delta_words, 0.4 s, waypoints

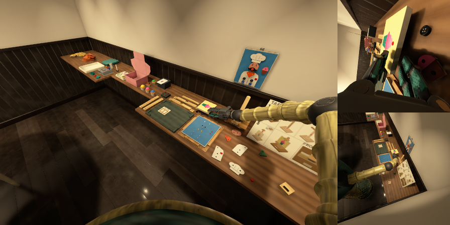R 365 702 816, -60 43 68, 28 90 -32, 38. Base. Camera 747, 0 65 76, 100 0 0

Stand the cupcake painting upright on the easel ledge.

R left 9 down 7 away 10 tipaway 0 B500500500
